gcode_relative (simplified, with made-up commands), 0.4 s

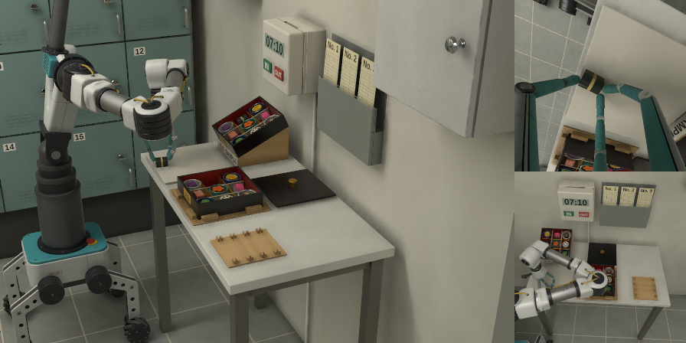R 342 -279 37, 1 -17 -99, 99 -14 3, 31, tips 0 -46 199, 9 5 200, -9 5 200. Base. Camera -275 -2468 1047, 36 83 -43, 92 -40 0

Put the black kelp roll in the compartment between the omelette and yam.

G91 G1 X0.0 Y0.0 Z0.0 A0.0 B0.0 C0.0 S14.3
M100 (thumb) 0.0 9.4 -0.6
M100 (index) -1.1 -2.7 -1.7
M100 (middle) 1.1 -2.8 -1.7
